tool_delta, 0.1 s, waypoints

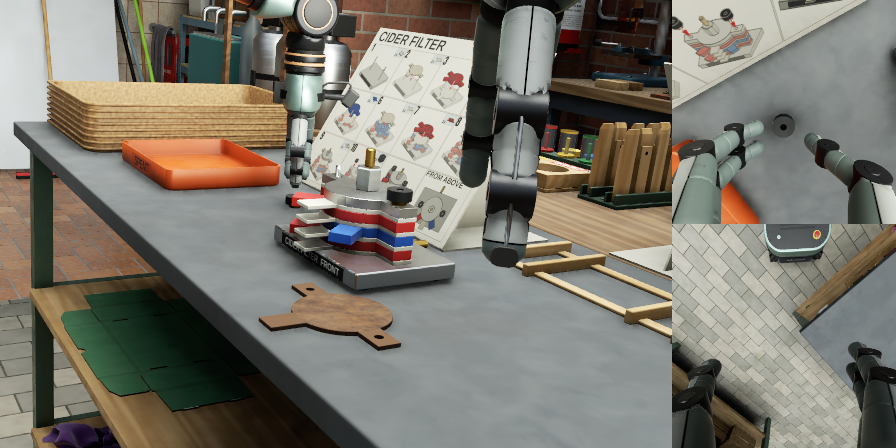R 88 86 400, 0 100 0, 15 0 99, 126, tips 0 -75 146, 12 74 147, -12 74 147. L -37 263 1226, 0 100 0, 2 0 -100, 41, tips 0 30 146, 12 -29 147, -12 -29 147. Base. Camera 317, 2 27 96, 100 -9 0

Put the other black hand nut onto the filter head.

R499500500500500500500i500500500m500500500 L500500510500500464501t500500500i500500500m500499500 B500500500
